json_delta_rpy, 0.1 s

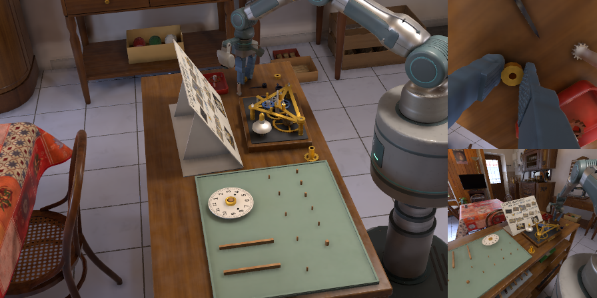R 609 -405 17, 6 8 -99, 68 73 10, 23. Base. Camera 555 1607 1242, 5 -79 -61, -100 -3 -5

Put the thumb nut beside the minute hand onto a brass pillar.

{"arm": {"position": {"x": -1.0, "y": 3.7, "z": 17.2}, "rotation": {"roll": 0.0, "pitch": 0.0, "yaw": 3.0}, "grip": 0.00}}
